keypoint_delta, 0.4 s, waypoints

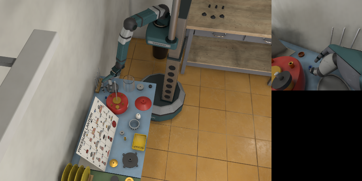R -237 1705 1211, 2 73 -68, -100 1 -2, 13, tips 15 27 124, 15 66 125, 6 43 75. Base. Camera 1763, 0 81 58, 100 0 0

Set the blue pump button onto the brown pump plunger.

R494522498491495493500494494t500500500i500500500m500500499 B500500500
